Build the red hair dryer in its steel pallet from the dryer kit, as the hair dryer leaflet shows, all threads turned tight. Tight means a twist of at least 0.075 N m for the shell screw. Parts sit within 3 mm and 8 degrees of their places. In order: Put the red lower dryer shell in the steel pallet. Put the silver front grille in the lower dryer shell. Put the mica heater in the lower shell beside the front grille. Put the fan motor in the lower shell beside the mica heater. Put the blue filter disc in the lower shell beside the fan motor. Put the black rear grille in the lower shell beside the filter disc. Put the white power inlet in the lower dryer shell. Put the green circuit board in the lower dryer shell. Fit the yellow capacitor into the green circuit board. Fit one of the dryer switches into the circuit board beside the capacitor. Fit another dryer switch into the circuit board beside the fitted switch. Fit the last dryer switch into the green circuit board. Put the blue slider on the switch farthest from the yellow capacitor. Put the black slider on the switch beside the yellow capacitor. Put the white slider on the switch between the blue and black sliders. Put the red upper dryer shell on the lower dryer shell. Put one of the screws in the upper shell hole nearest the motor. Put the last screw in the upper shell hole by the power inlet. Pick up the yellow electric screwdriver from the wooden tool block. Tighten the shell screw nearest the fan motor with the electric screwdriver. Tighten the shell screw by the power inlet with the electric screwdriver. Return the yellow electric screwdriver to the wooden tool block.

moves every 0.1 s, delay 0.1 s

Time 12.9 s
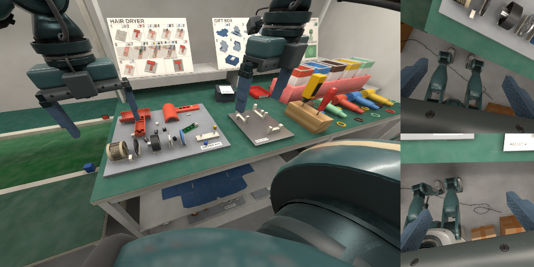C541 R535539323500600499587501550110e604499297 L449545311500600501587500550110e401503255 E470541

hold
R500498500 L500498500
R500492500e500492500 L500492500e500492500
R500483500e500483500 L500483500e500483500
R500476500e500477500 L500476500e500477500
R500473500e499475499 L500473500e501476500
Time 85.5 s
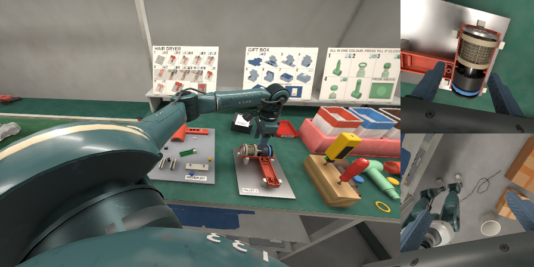C539 R599539216499600500568501427110e589499143 L561598357501600500508499600064e489550348 E547539

L444500494499499501500
L444500494499499501495
L444501494
L444501494500500501497
L444500494
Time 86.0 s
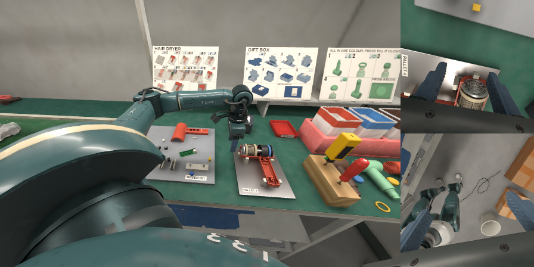C539 R599539216499600500568501427110e589499143 L532598354501600501507499600056e459550351 E547539

L445500494499499500497
L444500495
L445500495
L445500494
L445500494499500501495
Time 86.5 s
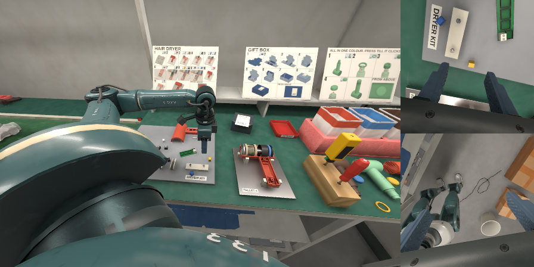C539 R599539216499600500568501427110e589499143 L503598351501600500506500600053e430545344 E547539

L444500494
L444500495500500501497
L445500494
L445500495500499500497e465479453
L445500495e467483449
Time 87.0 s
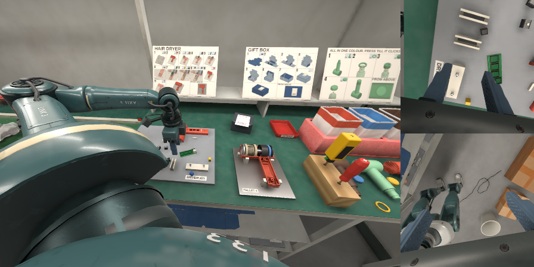C539 R599539216499600500568501427110e589499143 L474598348500600500506500600042e406534324 E547539

L446500494
L445500494
L445499494499500501495
L445499495e488489454
L446500495500499501500e491493456
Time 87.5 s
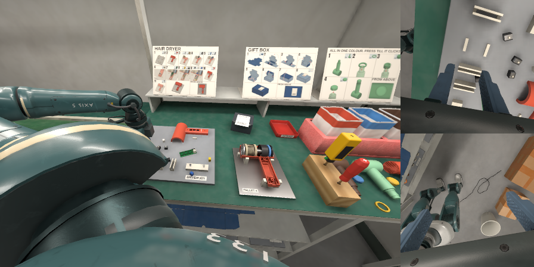C539 R599539216499600500568501427110e589499143 L445598345501600500505500600037e393525298 E547539

L451501495e495495464
L458502496500500500497e497497472
L466509497
L473517497
L484525498
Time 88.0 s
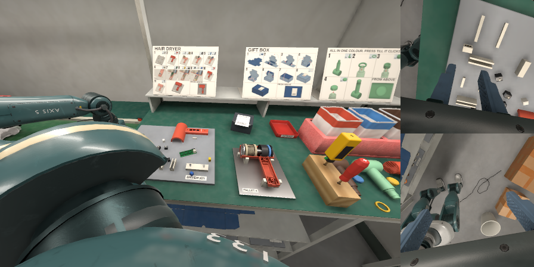C539 R599539216499600500568501427110e589499143 L422601343501600500505500600034e390523280 E547539

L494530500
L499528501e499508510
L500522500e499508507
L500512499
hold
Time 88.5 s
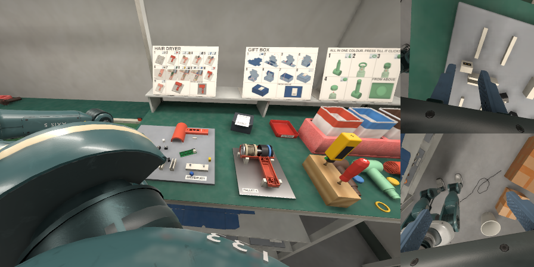C539 R599539216499600500568501427110e589499143 L419614343501600500505500600034e389526282 E547539

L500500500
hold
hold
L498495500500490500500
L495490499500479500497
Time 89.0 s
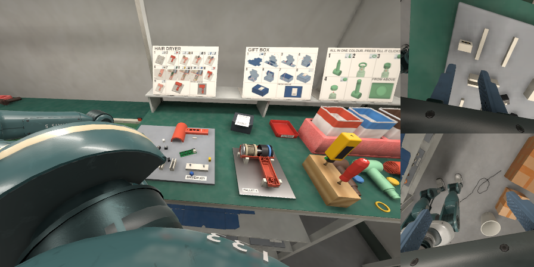C539 R599539216499600500568501427110e589499143 L419614343501600500503500600034e389526282 E547539

L494490498500472501500e500497493
L495494498500468501497e500499495
L496498499500466500500e500500497
L496499499500466500500e500499497
L496499499500466500500e500499497
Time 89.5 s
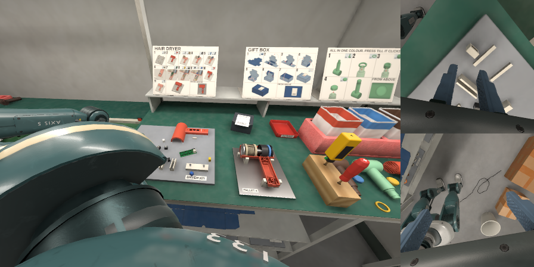C539 R599539216499600500568501427110e589499143 L416611342500600500450500587030e389525280 E547539

L496500499501466501497e500499497
L496501499501466501500e500500498
L496501499500466500500e500500498
L496502499500465500500e500500499
L495504498500467500500e500500499
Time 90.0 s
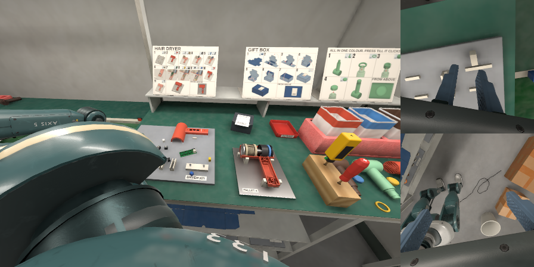C539 R599539216499600500568501427110e589499143 L414611342500600500409500541027e389524278 E547539

L495509498500474500500e500501501
L495512499500482500497e499504501
L497508500500492501497
hold
L500500499500500500500
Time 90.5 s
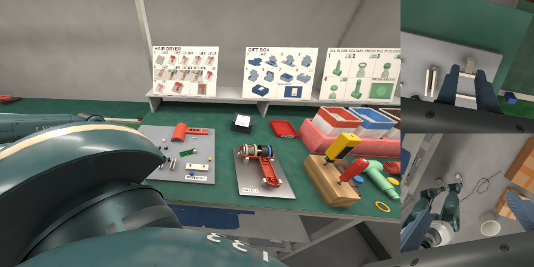C539 R599539216499600500568501427110e589499143 L412615341500600500400500508024e389526279 E547539

hold
hold
hold
L499506500501499500500
L497512500
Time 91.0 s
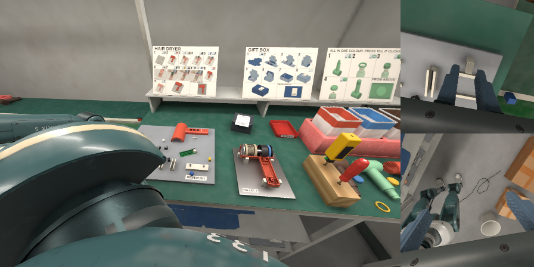C539 R599539216499600500568501427110e589499143 L412615341500600500400500508024e389525278 E547539

L498514500
L499512500
L500507500
hold
L500500500
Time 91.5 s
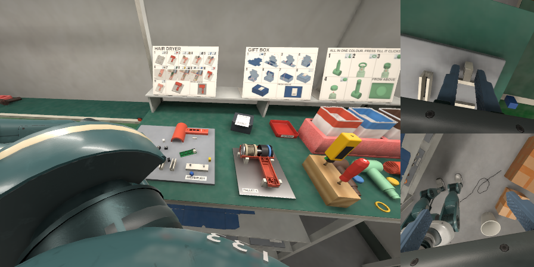C539 R599539216499600500568501427110e589499143 L411621341500600501400500507024e389527280 E547539

L500500500500500500476
hold
hold
hold
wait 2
L500488500
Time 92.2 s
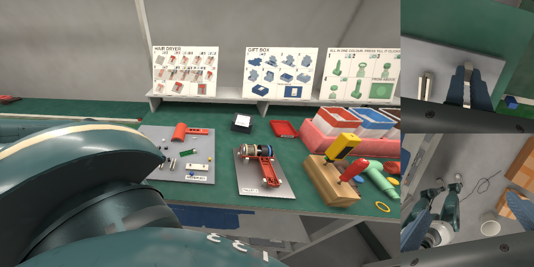C539 R599539216499600500568501427110e589499143 L411621341500600501400500507010e389527280 E547539

L500476501
L502466500e501491486
L506463499e501492485
L513465499500502500500
L519471500500504499500
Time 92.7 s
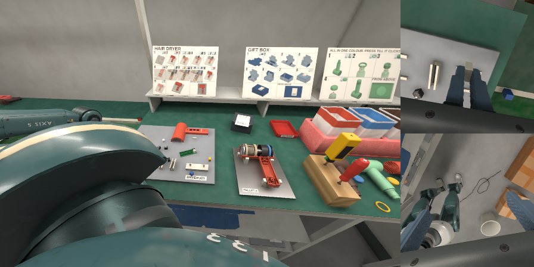C539 R599539216499600500568501427110e589499143 L412608341500600501400500507010e389523275 E547539

L520482501500505500500
L518493501500505500500
L520500500499506500500
L525501500499507500500
L538500500500511500500
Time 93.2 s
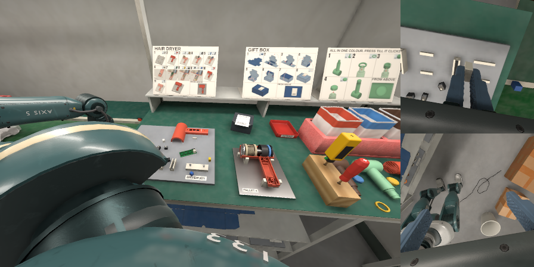C539 R599539216499600500568501427110e589499143 L422600341500600501401500516010e390520277 E547539

L549500500500514499500e501507528
L555500499500516499500e503510536
L556501499500516500500e506511543
L555501498500516500500e510512547
L556501497500516499500
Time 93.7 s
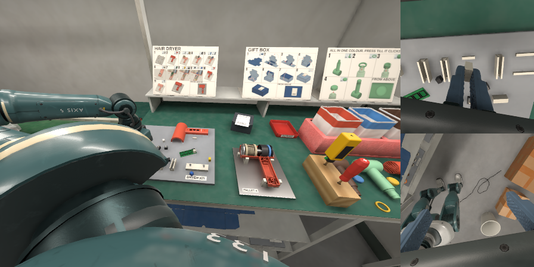C539 R599539216499600500568501427110e589499143 L447600340500600501408500540010e392523294 E547539

L556500496500516499500
L556500495500516500500
L556500495500517500500
L556500494500516500500
L555501494500516499500
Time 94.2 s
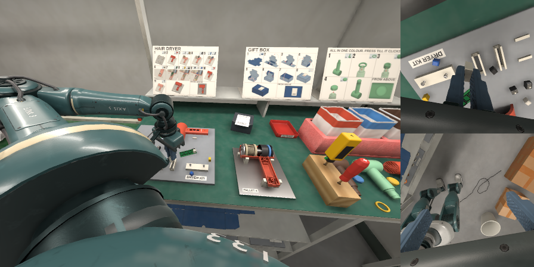C539 R599539216499600500568501427110e589499143 L477600338500600501424500565010e404533322 E547539

L555501493500516499500
L556500492500516500500
L556500491500517500500e559521534
L556500490500517500500
L554500490500516499500
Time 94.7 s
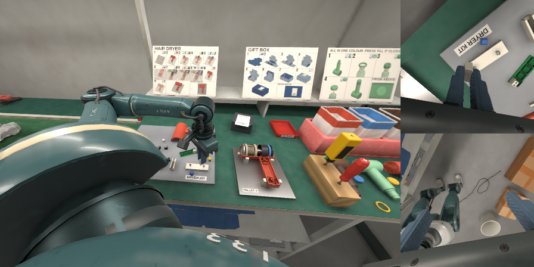C539 R599539216499600500568501427110e589499143 L506600334500600500446500584010e431546344 E547539

L554500489500516499500
L555500488500516499500
L555500488500516500500
L554500488501516500500
L554501488501516499500
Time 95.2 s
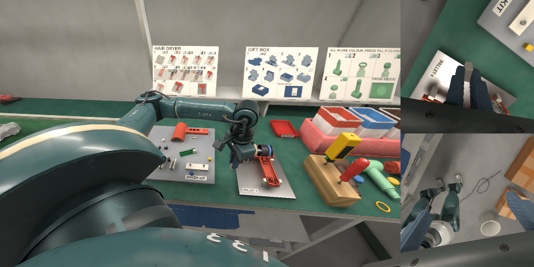C539 R599539216499600500568501427110e589499143 L535599328500600500474500596010e463553351 E547539

L554501489500516499500
L550500490500515499500
L545501491500513499500
L538507492500511499500
L530513494500508499500
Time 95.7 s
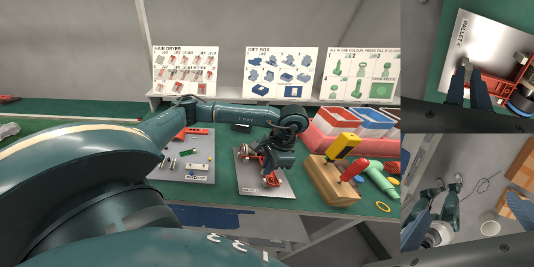C539 R599539216499600500568501427110e589499143 L562600322500600500501499600010e491554346 E547539

L518518497
L508519499
L502513500
hold
hold
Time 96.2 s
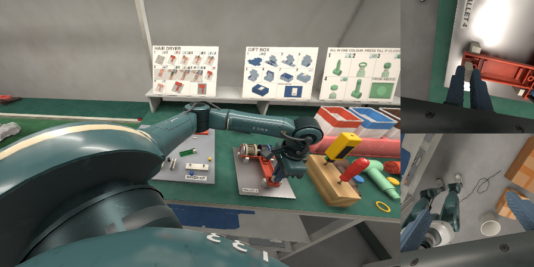C539 R599539216499600500568501427110e589499143 L571607320501600500508500600010e498557343 E547539

hold
L500504500500500501500
L500508499
L500511499499500501500
L500510499
L500508500
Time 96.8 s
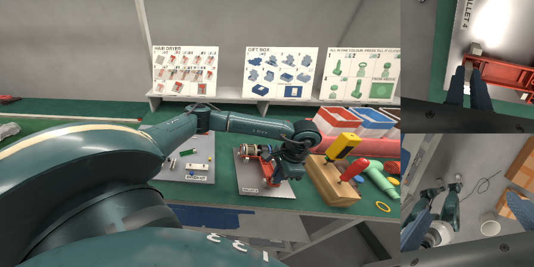C539 R599539216499600500568501427110e589499143 L571610320500600500508500600010e499558342 E547539

L500506500
hold
hold
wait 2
L500501500500500500510
L500501500500500500509
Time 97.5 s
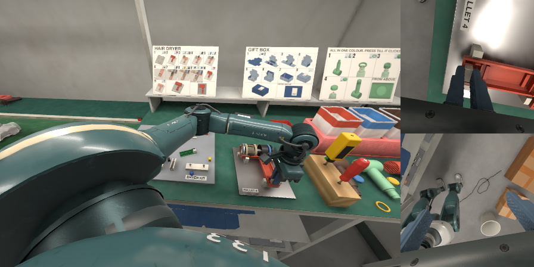C539 R599539216499600500568501427110e589499143 L571613320500600500508500600010e499559342 E547539

hold
hold
L500496500
L500489500
L499484501
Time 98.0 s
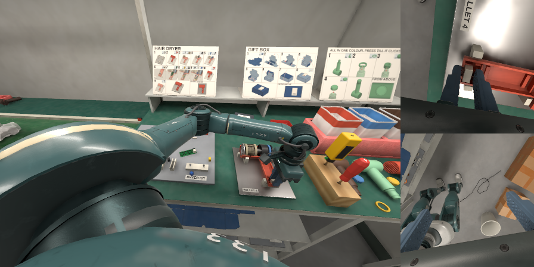C539 R599539216499600500568501427110e589499143 L571612320500600500508500600019e498559342 E547539

L496484502
L489485507500498500500
L478486515500496500500
L467490521500495500500
L458495526500494500500
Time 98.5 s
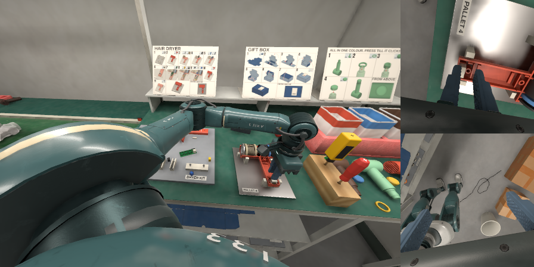C539 R599539216499600500568501427110e589499143 L566604323500600500505500600019e494556345 E547539

L453499529500493501503
L452500530500493501500
L452500530500492501500
L452500530500492500500
L453500530500493500500
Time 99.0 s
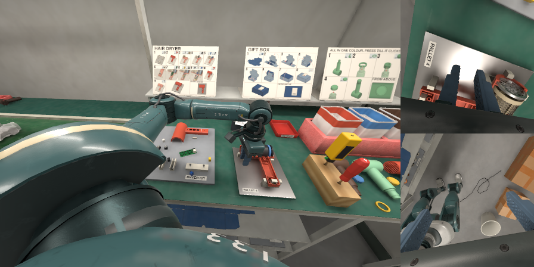C539 R599539216499600500568501427110e589499143 L542603338500600500493500600022e468554351 E547539

L452500531500493501500
L451500530500492501500
L452500530500492500500
L453500530500493500500
L454500529500493501500
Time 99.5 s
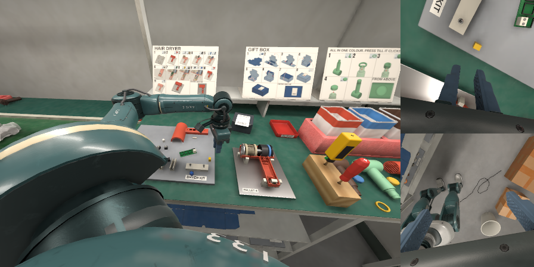C539 R599539216499600500568501427110e589499143 L517603354500600500479500598022e442550348 E547539

L459502526500493501500
L465505522500494500500
L474513516500496500500
L483522510
L490527506
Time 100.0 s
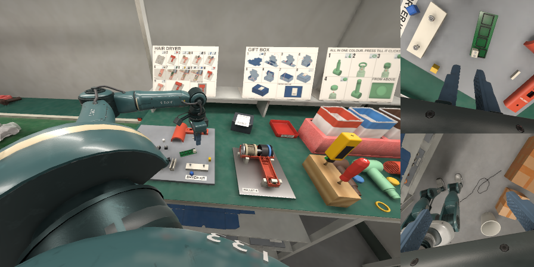C539 R599539216499600500568501427110e589499143 L497606367500600500468500595022e426545341 E547539

L496526503
L499519501
hold
L501501500
hold
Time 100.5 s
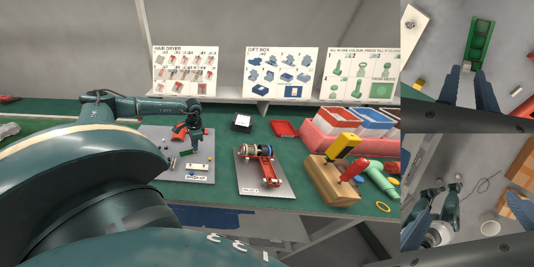C539 R599539216499600500568501427110e589499143 L494616369500600500468500595022e426547341 E547539

hold
L500506499501500500500
L499512498
L499514498
L500512500
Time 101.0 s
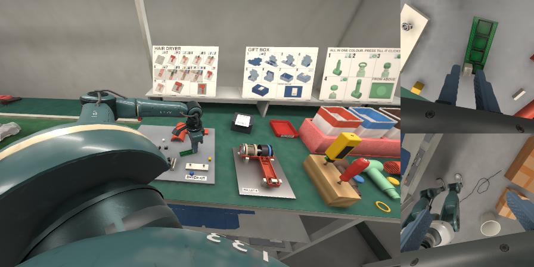C539 R599539216499600500568501427110e589499143 L494620368500600501468499595022e426548341 E547539

hold
L500502500
L500500500
L500500500500500500478
hold
hold
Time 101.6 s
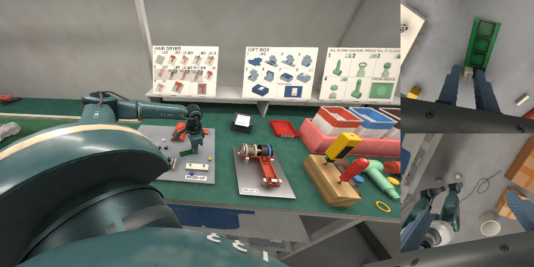C539 R599539216499600500568501427110e589499143 L494622368500600501468499595018e427548341 E547539

hold
hold
hold
L500489500
L500476500
L501465500
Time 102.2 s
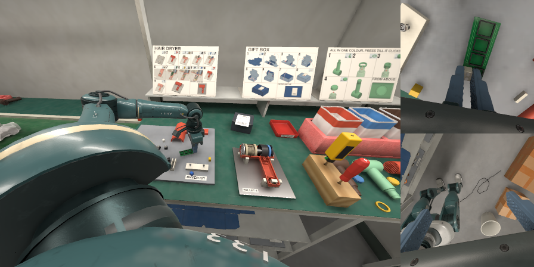C539 R599539216499600500568501427110e589499143 L494619368500600501468499595011e426548341 E547539

L502461499
L503459499e499489501
L506461497500501500500
L514467493500508500500
L523476488499516500500
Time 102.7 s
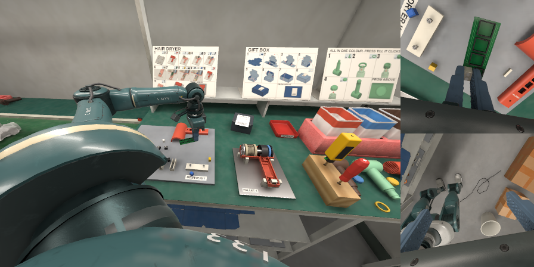C539 R599539216499600500568501427110e589499143 L496599367500600501470499595011e425544341 E547539

L532486483499524500500
L538495481500529500500
L541500479500532500500
L542501478500533500500
L542501477500534500500
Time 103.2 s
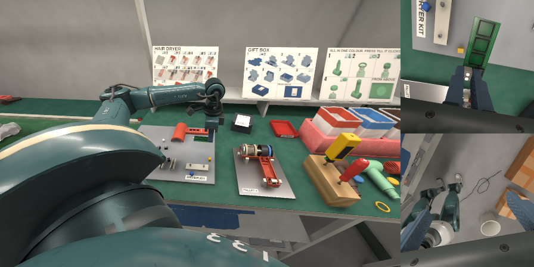C539 R599539216499600500568501427110e589499143 L515594357500600501518499598011e438546347 E547539

L542501477500534499500
L542500478500533499500
L542500478500533500500
L543500478500533500500
L543500477500534500500e545500500
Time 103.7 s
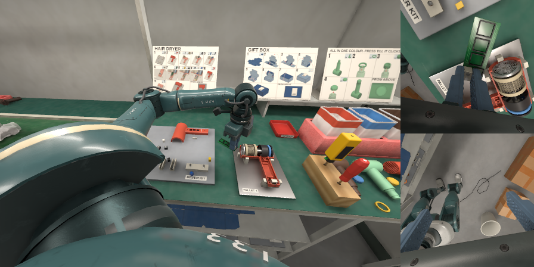C539 R599539216499600500568501427110e589499143 L537594345500600501572499569011e460550351 E547539

L542500477500533499500e542497498
L541500478500533499500e542499495
L540500479500532499500e543501492
L538501480500530500500e541500490
L534506482500525500500e534500490
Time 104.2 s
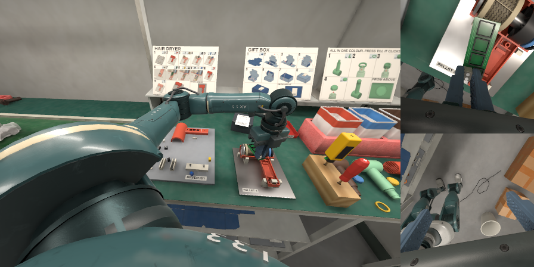C539 R599539216499600500568501427110e589499143 L559594334501600500599499517011e483550349 E547539

L528512485500520499500
L518521491500512499500
L509527495
L502528498500501500500
L500523499
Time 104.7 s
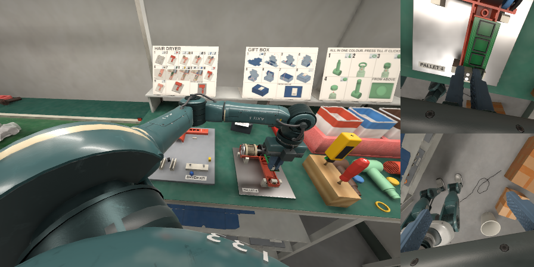C539 R599539216499600500568501427110e589499143 L569604328501600500600499492011e495552345 E547539

L500513500
hold
hold
hold
L499506500
L499512500
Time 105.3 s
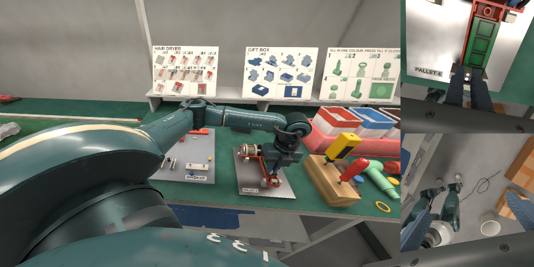C539 R599539216499600500568501427110e589499143 L569608328501600500600499492011e495555345 E547539

L499513500501499500500
L500509500
L500505500500500500500
hold
hold
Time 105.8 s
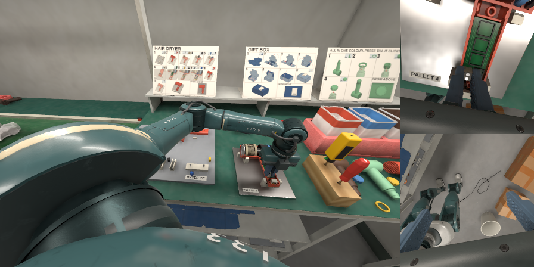C539 R599539216499600500568501427110e589499143 L569613328501600501600499493011e495557344 E547539

L500500500500500500510
L500500500500500500509
hold
hold
L500499500
L500493500
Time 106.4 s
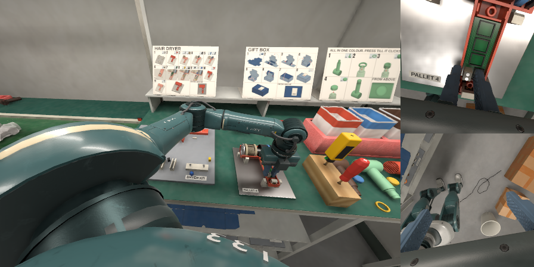C539 R599539216499600500568501427110e589499143 L569613328501600501600499493020e495557344 E547539

L500486500
L498484501500499500500
L494486503500497500500
L484486508500489500500
L473486513500481500503
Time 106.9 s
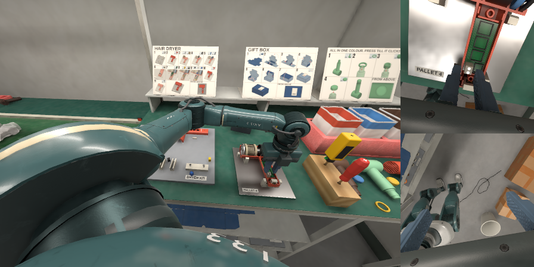C539 R599539216499600500568501427110e589499143 L568607329502600501600499494020e494555345 E547539

L466491516500473500500
L464497517499469500500
L462501518499467501500
L462501518499466501500
L462500518500466500500
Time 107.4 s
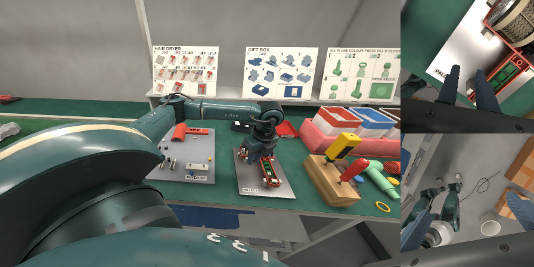C539 R599539216499600500568501427110e589499143 L551603337501600501591498541023e476554350 E547539

L462500518500467500503
L462500518500467501500
L463500518499466501500
L463500517500467501500
L463501517500467500500
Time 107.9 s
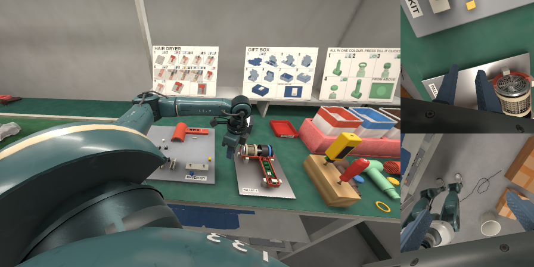C539 R599539216499600500568501427110e589499143 L531603346501600500551499586026e456553350 E547539

L467503516500471500500
L471508514500476500503
L479518510500485501500
L487525506500493501500
L494526503500498500500
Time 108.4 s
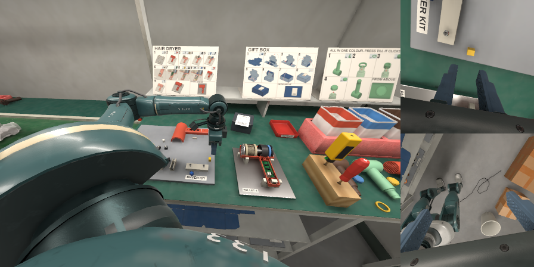C539 R599539216499600500568501427110e589499143 L515607354500600501506499600029e440551347 E547539

L498522501500499500500
L500513500
hold
hold
hold
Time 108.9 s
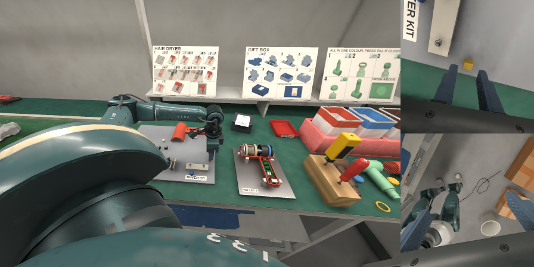C539 R599539216499600500568501427110e589499143 L514616355500600500503500600029e439553346 E547539

L500506500
L500511500500500499500
L499513500
L499510500
L500506500
hold
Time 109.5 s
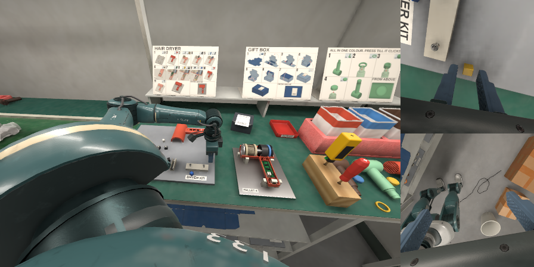C539 R599539216499600500568501427110e589499143 L513621355501600500503500600029e439554346 E547539

hold
L500500500500500500471
hold
hold
hold
